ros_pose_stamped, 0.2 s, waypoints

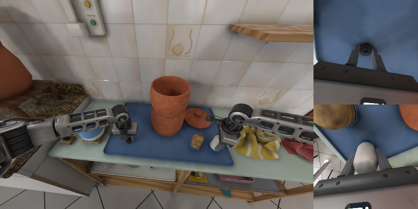R 364 -311 860, 0 0 -100, 92 -38 0, 49. L 421 136 818, 0 0 -100, -2 -100 0, 31. Base. Camera 123 -3 1346, 74 -3 -67, -4 -100 0
right_pose: {position: {x: 0.3642, y: -0.3109, z: 0.8604}, orientation: {x: -0.832, y: -0.555, z: 0.000, w: 0.000}}
right_gripper: {position: 0.0493}
left_pose: {position: {x: 0.4210, y: 0.1357, z: 0.8182}, orientation: {x: 1.000, y: -0.010, z: 0.000, w: 0.002}}
left_gripper: {position: 0.0307}
base: {forward: 0.0000, left: 0.0000, turn_left: 0.000}

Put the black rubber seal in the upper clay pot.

right_pose: {position: {x: 0.3660, y: -0.3108, z: 0.8774}, orientation: {x: -0.817, y: -0.576, z: -0.005, w: -0.008}}
right_gripper: {position: 0.0393}
left_pose: {position: {x: 0.4226, y: 0.1339, z: 0.8422}, orientation: {x: 1.000, y: -0.010, z: 0.017, w: 0.011}}
left_gripper: {position: 0.0253}
